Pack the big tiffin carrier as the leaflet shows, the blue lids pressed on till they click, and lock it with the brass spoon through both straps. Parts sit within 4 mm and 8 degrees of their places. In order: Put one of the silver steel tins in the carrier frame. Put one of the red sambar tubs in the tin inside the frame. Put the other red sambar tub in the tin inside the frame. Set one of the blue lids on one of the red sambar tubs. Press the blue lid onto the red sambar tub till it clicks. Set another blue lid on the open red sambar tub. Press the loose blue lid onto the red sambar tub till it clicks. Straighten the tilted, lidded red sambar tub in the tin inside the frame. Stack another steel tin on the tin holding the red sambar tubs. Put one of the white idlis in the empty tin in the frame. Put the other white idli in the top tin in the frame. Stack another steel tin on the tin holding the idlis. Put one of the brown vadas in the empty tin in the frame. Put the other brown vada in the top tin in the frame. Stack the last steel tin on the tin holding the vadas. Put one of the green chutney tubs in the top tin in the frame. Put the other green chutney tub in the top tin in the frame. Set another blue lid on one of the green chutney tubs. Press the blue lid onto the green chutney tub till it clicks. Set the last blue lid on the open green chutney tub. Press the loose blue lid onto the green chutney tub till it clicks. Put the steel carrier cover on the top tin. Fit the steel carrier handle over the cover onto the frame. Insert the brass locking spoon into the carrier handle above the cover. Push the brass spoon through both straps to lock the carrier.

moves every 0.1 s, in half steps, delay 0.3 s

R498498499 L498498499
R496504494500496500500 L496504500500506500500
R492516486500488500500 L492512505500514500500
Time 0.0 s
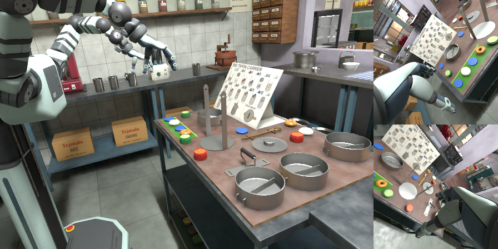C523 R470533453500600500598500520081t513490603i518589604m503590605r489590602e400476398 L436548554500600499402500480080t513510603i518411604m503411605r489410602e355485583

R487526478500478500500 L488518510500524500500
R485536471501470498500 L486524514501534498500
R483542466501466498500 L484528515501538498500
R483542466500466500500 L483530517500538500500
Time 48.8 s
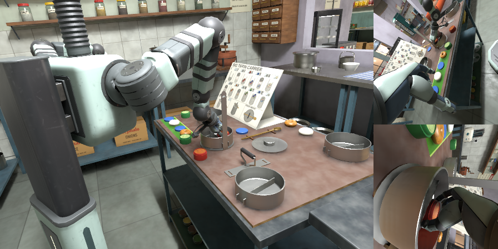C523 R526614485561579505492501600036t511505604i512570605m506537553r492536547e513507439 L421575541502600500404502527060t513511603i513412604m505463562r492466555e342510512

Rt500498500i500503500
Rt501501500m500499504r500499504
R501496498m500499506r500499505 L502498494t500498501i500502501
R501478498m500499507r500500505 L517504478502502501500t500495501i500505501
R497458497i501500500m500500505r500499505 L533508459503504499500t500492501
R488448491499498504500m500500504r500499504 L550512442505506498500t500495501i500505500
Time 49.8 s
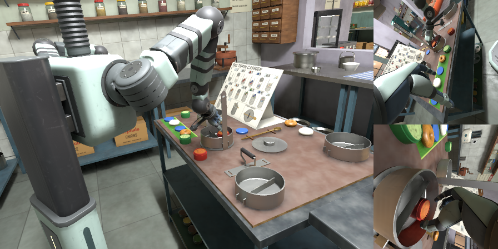C523 R525605484559581505491501600038t512504604i513573605m506536562r492534554e512500436 L429577531502600503405501531051t513504604i513419605m505463562r492466555e344509513

R464488425495480530500 L568518421505510498500t500498499
R489490417492478531500 L568518421505510498500t500497500
R508488411492478531500 L568518421505510498500t500493501i500509501m500500499e587492518
R522480408493478529500 L567518423506510496500t500498500i500501500m500501500e591498515
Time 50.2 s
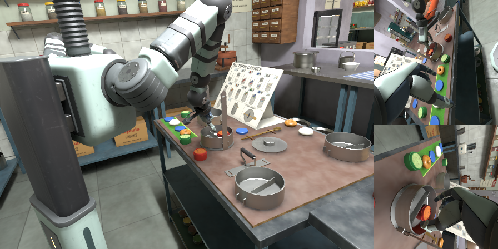C523 R514599475547588508481501598038t512504604i513573605m506536562r492534555e516491423 L442581517503600506407501537048t513503605i513421605m505463562r492466555e356505517

R532468409491480529500 L566520422506508496500t500493500i500506500e600498508
R543452420491482524500 L565520424506508496500t500502499i500496499m500500501e604500501
R557440434490484520500 L564522426506510496500
R571434452489488517500 L564524426504510495500
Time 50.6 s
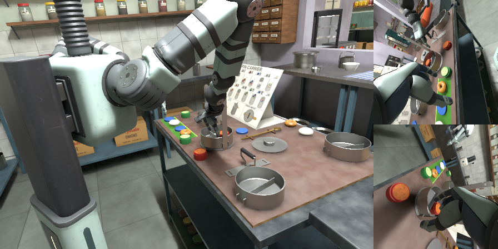C523 R515596454521597508464500593038t512504604i513573605m506536562r492534555e527490394 L460586498506599510411501545041t513498605i513425606m505463562r492466555e375502520

R579436466490490515500 L564522426503510497500
R570444477491492512500 L566520427505510498500
R551458485493494508500 L567518425506510496500
R525478490 L565516424504510495500e588522458
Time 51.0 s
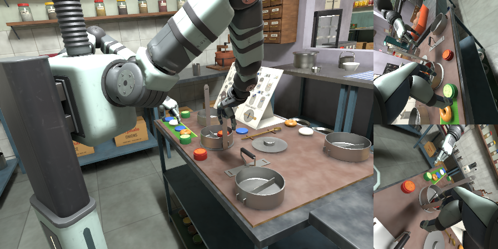C523 R527583441505600504454499589038t512504604i513573605m506536562r492534555e522485374 L475592481509599513414501551044t513500604i513422605m505463563r492466555e398502519

R506490496 L563516423504510495500e583526454
R498496499500500500500 L558522430504508495500e578530452
L550532440503508497500e569536453
L534540460503506497500
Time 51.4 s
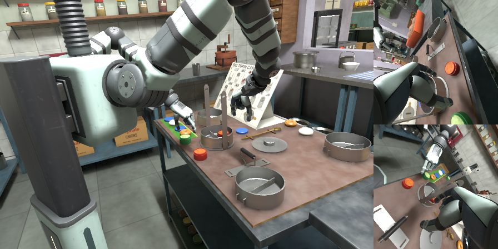C523 R537576438500600500450500587038t512504604i513573605m506536562r492534555e520483372 L490596465512598515418501558045t513500604i513422605m505463563r492466555e420505511

L517538478
L505524493
L498508499
hold
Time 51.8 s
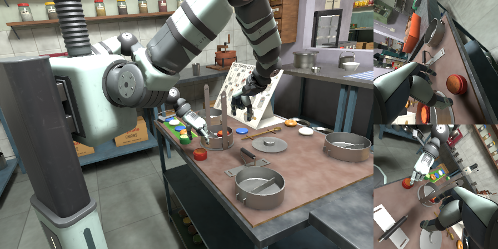C523 R537576438500600501450499587038t512504604i513573605m506536562r492534555e520483372 L500602454514598517421500561045t513500604i513422605m505463563r492466555e435512501

hold
hold
hold
R495498502
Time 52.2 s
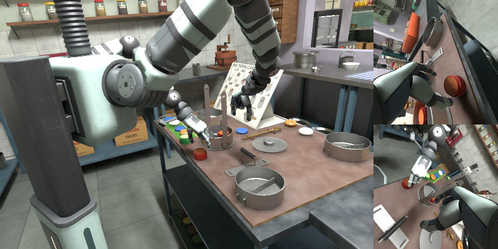C523 R537576438500600500450500587038t512504604i513573605m506536562r492534555e520483372 L501606453515597517421501562045t513500604i513422605m505463563r492466555e436514500

L495498502
R495498502
hold
L498498499
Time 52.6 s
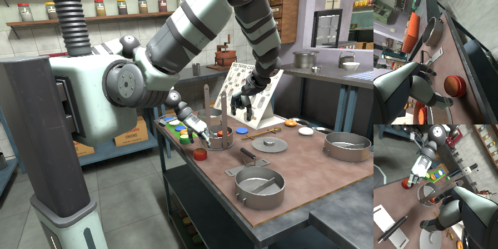C523 R537576439500600501450499587038t512504604i513573605m506536562r492534555e520483372 L501606453515597517421501562045t513500604i513422605m505463563r492466555e436514500

hold
L496506499
R496498499 L495518496
L493528495
L493532497
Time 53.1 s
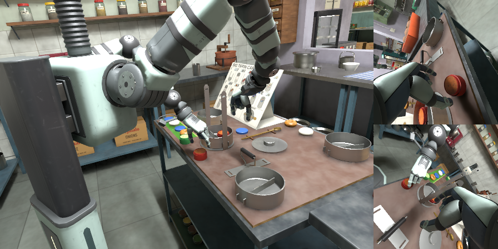C523 R537576439500600500450500587038t512504604i513573605m506536562r492534555e520483373 L501606453515597517421501562045t513500604i513422605m505463563r492466555e436514501

L496532499
L498528499
L496522499
hold
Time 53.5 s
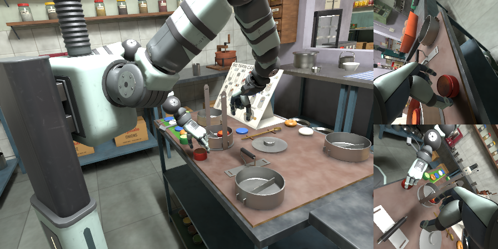C523 R537576439500600501450500587038t512504604i513573605m506536562r492534555e520483372 L500612452515597517421501561045t513500604i513422605m505463563r492466555e438518500

hold
Lt500497500i500503500
Lt500494500i500506500
Lt500493500i500507500
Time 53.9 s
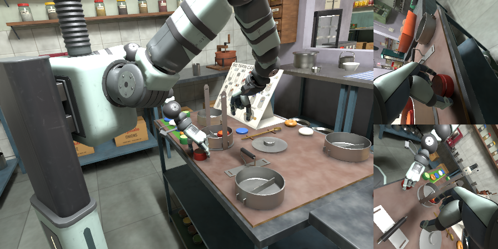C523 R537576439500600501450499587038t512504604i513573605m506536562r492534555e520483372 L500616452515597517421501562045t513500604i513422605m505463563r492466555e439522500

Lt500494500i500506500
Lt500495500i500506500
Li500506500
Lt500498500i500503500
Lt500492500i500509500m500500498r500500499
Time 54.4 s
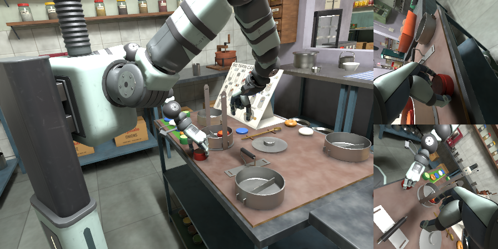C523 R537576439500600501450500587038t512504604i513573605m506536562r492534555e520483372 L500616452515597517421501561034t513493604i513430605m505463563r492466555e439522500

Lt501484499i501515498m500500497r500500497
Lt501482499i501517498
Lt501481498i502518497m500500497
Li502518497m500500497r500500498
Lr500500498
Lm500500497r500500498
hold
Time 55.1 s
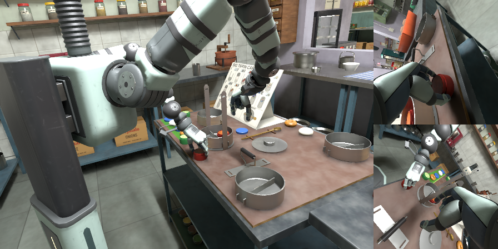C523 R537576439500600501450500587038t512504604i513573605m506536562r492534555e520483372 L500616452515597517421501561032t513492605i513432605m505463560r492466553e439522500

Lm500500497r500500498
hold
L498498499
L497482501m500499498r500499498
L497460503498502499500e488478508
L501438513500510500500e477460515
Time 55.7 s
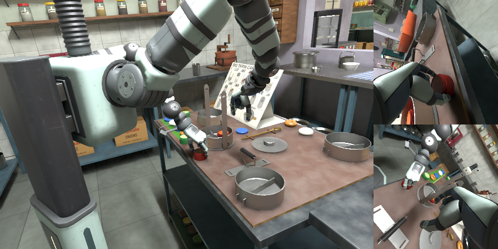C523 R537576439500600501450500587038t512504604i513573605m506536562r492534555e520483372 L500616452515597517421501561031t513492605i513432605m505463554r492466549e439522500

L505424527500518500500
L509424544500524500500i501518497r500499499
L513436556500530500500
L521458563500532500500
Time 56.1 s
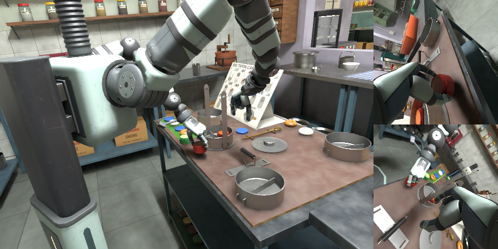C523 R537576439500600501450499587038t512504604i513573605m506536562r492534555e520483372 L500606454516597516424501565032t513492605i513432605m505462553r492465547e436517502

L526480567500532500500
L529500564500530500500
L529516558500524500500
L526526540500516500500
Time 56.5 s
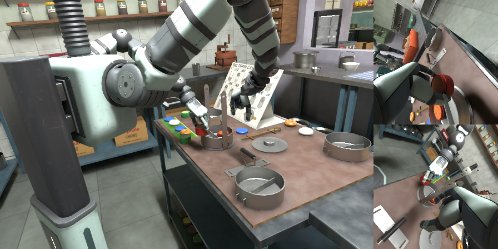C523 R536576439500600501450500587038t512504604i513573605m506536562r492534555e520483372 L505595467519597513441501581032t513492605i513432605m505462553r492464547e429508505

L520528520500508500500
L510518508
L502504501
L497498501
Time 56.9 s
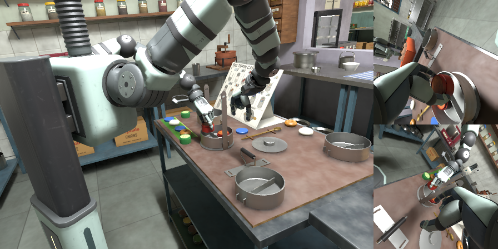C523 R537576439500600501450499587038t512504604i513573605m506536562r492534555e520483372 L511599478521597510455501589032t513492605i513432605m505462553r492464547e432513505

hold
L497500501
L498514499501500498500
L497528497503500499500
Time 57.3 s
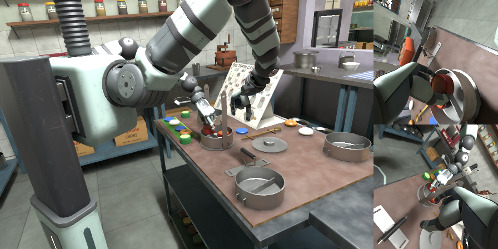C523 R536576439500600501450499587038t512504604i513573605m506536562r492534555e520483372 L512600479520597509455501589032t513492605i513432605m505462553r492464547e433516504

L494536498504500500500
L496538499
L499534497
L496530499
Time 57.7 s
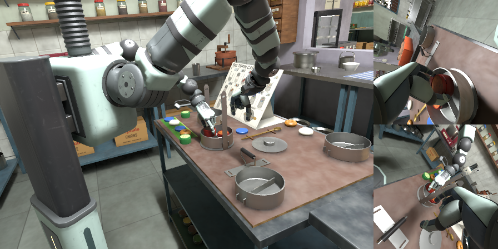C523 R537576439500600500450500587038t512504604i513573605m506536562r492534555e520483372 L512604479521597510455500589032t513492605i513432605m505462553r492464547e434518504

L496518499
hold
hold
Lt501485498i501515498
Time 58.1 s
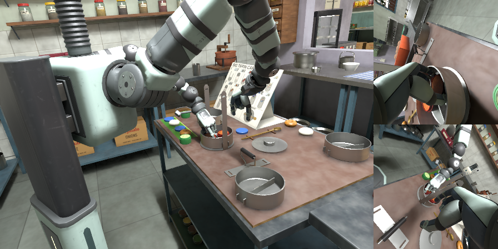C523 R537576439500600501450500587038t512504604i513573605m506536562r492534555e520483372 L512612479521597512455499589032t513492605i513432605m505462553r492464547e436523503

Lt500494500i500506500
Lt500501500i500499500
hold
Lt500501500i500499500
hold
Lt500502500i500498500
Lt500503500i500497500
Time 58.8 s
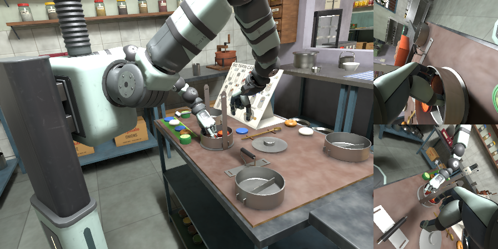C523 R537576439500600501450499587038t512504604i513573605m506536562r492534555e520483372 L512613478521597512455499589036t513494605i513429605m505462553r492464547e436524503

Lt500502500i500498500
L497482501t500501500i500498500m500501504r500501503e494494504
L496462500t500499500m500502506r500502505e491484507
L492454504501500498500m500502506r500502507e488476508
L486458508501500496500t500501500i500498500m500500505e486470508
L475460521502498494500t500505500i500495500m500499504r500500504e471468519
L461464535503496493500t500506500i500494500
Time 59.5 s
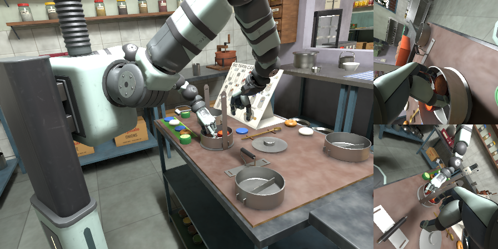C523 R537576439500600501450499587038t512504604i513573605m506536562r492534555e520483372 L512609479521597512455499589038t513496605i513427605m505463556r492465549e435522504

L445472556504494489500
L434482573506494485500
L434490584508494486500i500499500
L438494590507494488500
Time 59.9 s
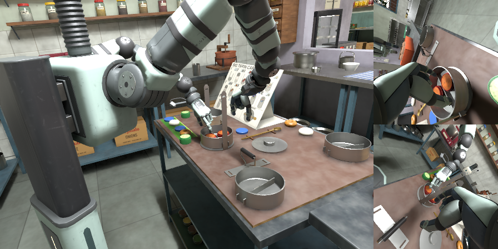C523 R537576439500600501450499587038t512504604i513573605m506536562r492534555e520483372 L509601482524596513454499589042t513498605i512423605m505463561r492466554e428514509

L446498593506496489500
L451502595505496491500e441514527
L453506598504496491500
L451510597504496491500
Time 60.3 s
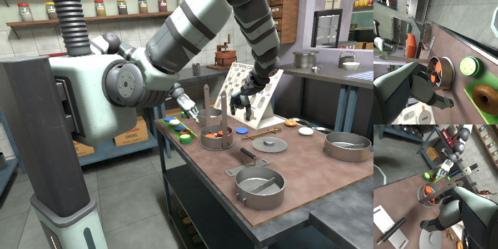C523 R536576439500600501450500587038t512504604i513573605m506536562r492534555e520483372 L494597501534592520449500586048t513502605i512420605m505463562r492466555e411510518

L451510597505494491500
L450510594505494491500
L448510592506496489500
L448510594506496489500
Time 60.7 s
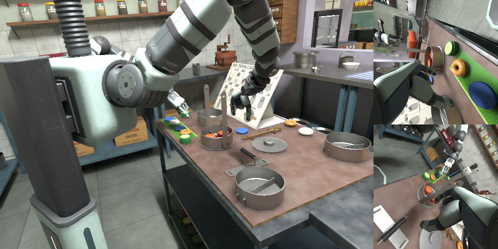C523 R537576439500600501450499587038t512504604i513573605m506536562r492534555e520483372 L484598523540588524447501585048t513502605i512420605m505463562r492466555e398513523

L448508594506496489500
L448506594508494490500
L452512587507494492500
L460522579505496491500
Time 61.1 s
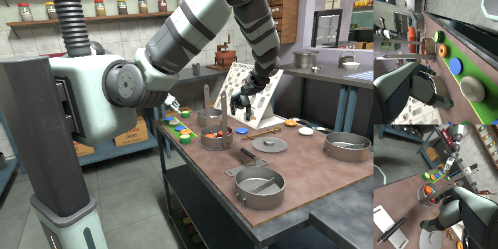C523 R536576439500600501450499587038t512504604i513573605m506536562r492534555e520483372 L473601544545584530444501583048t513502605i512420605m505463562r492466555e389517525

L473534554
L486540527503498497500
L495526509
hold
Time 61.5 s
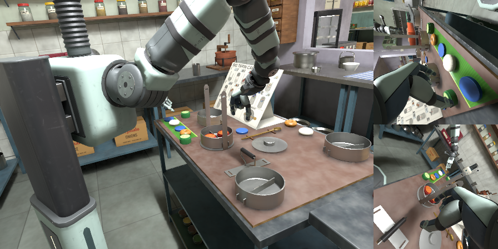C523 R536576439500600501450500587038t512504604i513573605m506536562r492534555e520483372 L463604564550579535441502581048t513502605i512420605m505463562r492466555e385526527

L499498497500500500500
hold
hold
hold
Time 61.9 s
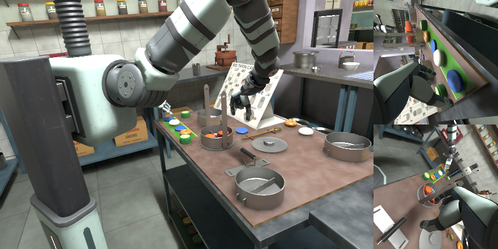C523 R536576439500600500450500587038t512504604i513573605m506536562r492534555e520483372 L461610568551578536440501580048t513502605i512420605m505463562r492466555e386532527

hold
hold
L500498496
hold
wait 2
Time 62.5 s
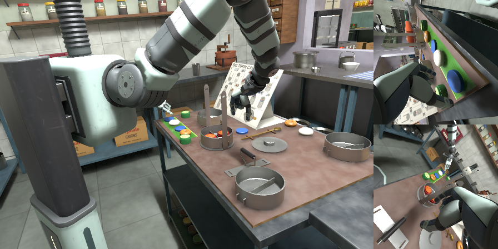C523 R536576439500600500450500587038t512504604i513573605m506536562r492534555e520483372 L461610568550578536440501580048t513502605i512420605m505463562r492466555e386532527

L498514499
L496528499
L496534499
L498532499
L499528497
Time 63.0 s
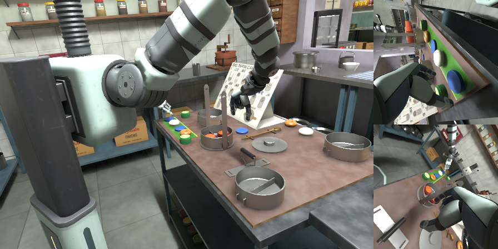C523 R536576439500600500450500587038t512504604i513573605m506536562r492534555e520483372 L462611567550578536440501580048t513502605i512420605m505463562r492466555e386533527

L497522497
L497512497
hold
hold
